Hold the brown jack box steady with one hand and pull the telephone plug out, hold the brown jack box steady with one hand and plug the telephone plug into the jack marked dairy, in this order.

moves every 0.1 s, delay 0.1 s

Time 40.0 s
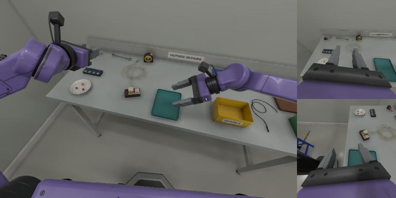C553 R525602331419559509503489599071e625550262 L449569357511544589596519479040e372561264

R469521541497496490500e457499554 L527550496490492495500
R469522541498496492500e457508550 L526550496491491495500
R469522541497495495500 L526550497491491495500
R469523541498496497500 L526550498492491495500
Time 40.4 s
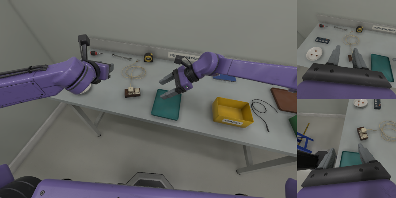C553 R514609345427568502496493600071e610548282 L458586356505554584599511487040e378557275

R468524540498496499500 L526550499493491495500
R467525538498496500500 L524551500495491495500
R466526536498496501500 L523551501495491495500
R466527535497496503500 L521551503496491496500e531513534
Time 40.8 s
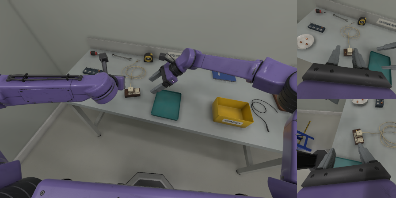C553 R503618359428569495490497599071e594556296 L467604355499560580600504498040e387555287

R468528530497497505500e452542519 L518548505497491497500
R470527524498498507500e457544514 L514543506499492497500
R476524516498499509500 L509534507501493498500
R481519509499500511500 L504525507503494499500
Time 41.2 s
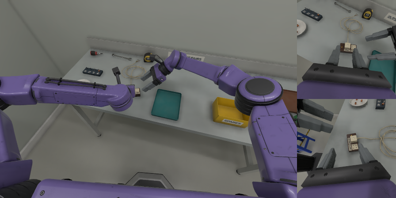C554 R492627369425565489486500599071e576569304 L473621357493563577600500509040e398560298

R488512504499501510500 L502515506
hold
L500502501
hold
